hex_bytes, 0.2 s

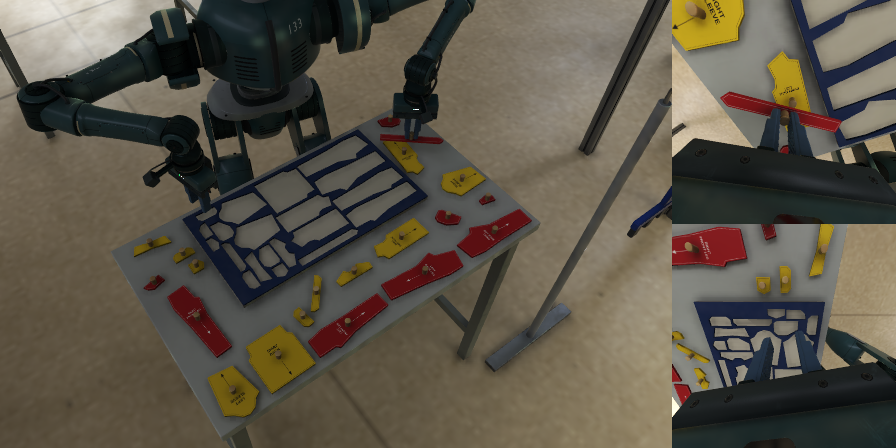R -302 1042 846, 0 100 0, -75 0 66, 32. L 206 1119 1145, 1 100 0, -100 1 4, 12. Base. Camera 1998, 0 80 60, 100 0 0

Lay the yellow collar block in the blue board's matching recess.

86D85485E8027FD8BEB5C8638968007EF7FD73CFF8800800800
